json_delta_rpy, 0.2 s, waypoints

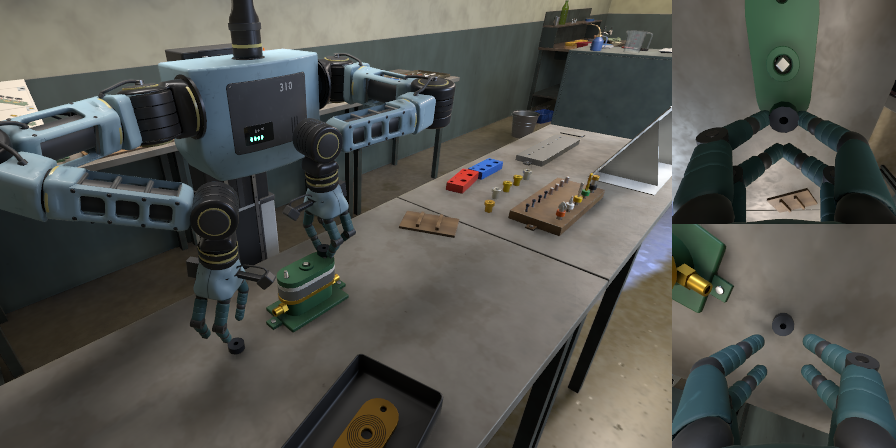R 315 -281 66, -9 -6 -99, 57 -82 0, 37, tips 19 -27 131, 19 27 131, -19 27 131, -19 -27 131. L 325 -32 119, 1 11 -99, -100 5 0, 21, tips 18 18 130, 19 -19 130, -19 -6 126, -19 4 126. Base. Camera 834 -503 554, -63 60 -49, 70 72 -2

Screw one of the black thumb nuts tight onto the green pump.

{"right": {"position": {"x": 0.3, "y": -0.4, "z": -0.3}, "thumb": {"thumb_x": 0.0, "thumb_y": -0.2, "thumb_z": 0.0}, "index": {"index_x": 0.0, "index_y": 0.4, "index_z": 0.1}, "middle": {"middle_x": 0.0, "middle_y": 0.4, "middle_z": 0.1}, "ring": {"ring_x": 0.0, "ring_y": -0.4, "ring_z": 0.1}}, "left": {"position": {"x": 11.1, "y": -4.6, "z": -0.5}, "rotation": {"roll": 0.5, "pitch": 0.0, "yaw": -36.0}, "grip": 0.05, "thumb": {"thumb_x": 0.3, "thumb_y": -22.9, "thumb_z": -10.0}, "index": {"index_x": 0.0, "index_y": 34.5, "index_z": -18.8}, "middle": {"middle_x": 0.0, "middle_y": 17.9, "middle_z": -10.7}, "ring": {"ring_x": 0.0, "ring_y": -17.7, "ring_z": -11.0}}, "base": {"forward": -0.2, "left": 0.1, "turn_left": 0.0}}
